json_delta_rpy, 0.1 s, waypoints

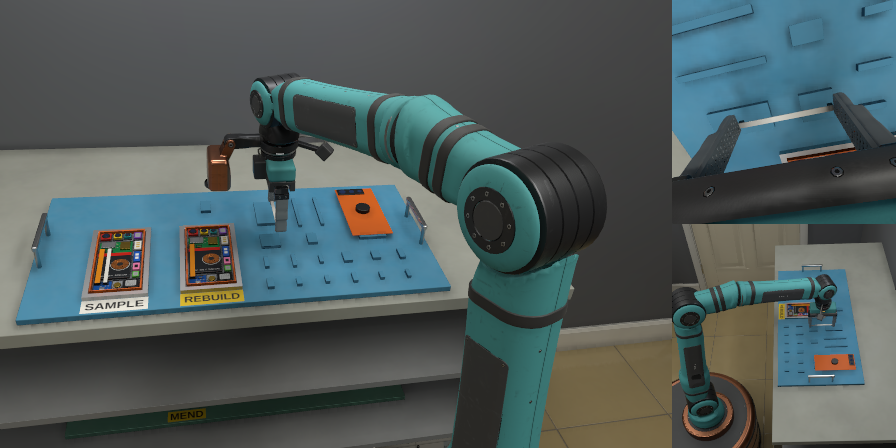R 621 247 61, 0 -1 -100, -100 -7 0, 95. Camera -384 334 710, 82 -17 -55, -15 -99 8

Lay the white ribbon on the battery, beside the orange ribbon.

{"arm": {"position": {"x": -45.7, "y": 67.6, "z": -1.3}, "rotation": {"roll": 0.4, "pitch": 0.1, "yaw": 0.1}, "grip": 0.84}}
